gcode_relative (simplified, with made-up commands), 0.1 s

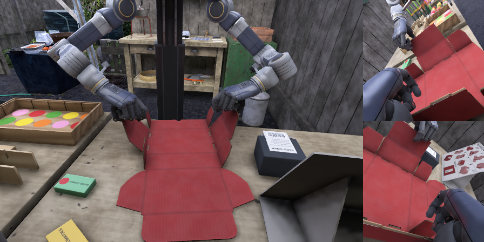R 492 -160 108, 5 16 -99, 32 93 17, 26, tips 17 19 107, 16 75 107, 6 44 74, -10 40 66, -21 39 60. L 466 155 112, 2 -29 -96, -7 95 -29, 25, tips 16 -19 106, 16 -75 108, 6 -43 75, -10 -40 66, -22 -39 60. Base. Camera 1087 -71 445, -86 11 -49, 11 99 2

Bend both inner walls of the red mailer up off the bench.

T1 G91 G1 X0.7 Y12.9 Z4.6 A0.5 B-0.3 C-0.2 S25.6
T2 G91 G1 X-0.4 Y-8.9 Z4.6 A-0.8 B0.0 C-0.2 S24.8
